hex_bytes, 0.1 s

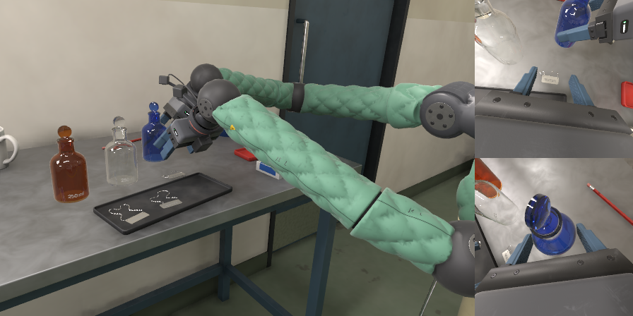R -206 317 969, -63 73 -26, -38 0 92, 85. L -125 306 843, -47 71 53, 75 0 66, 63. Camera 376, 2 35 94, 100 -5 0

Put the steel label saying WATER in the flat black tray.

8048098077FF80E80C4817D47FB8467E97FD8136D0
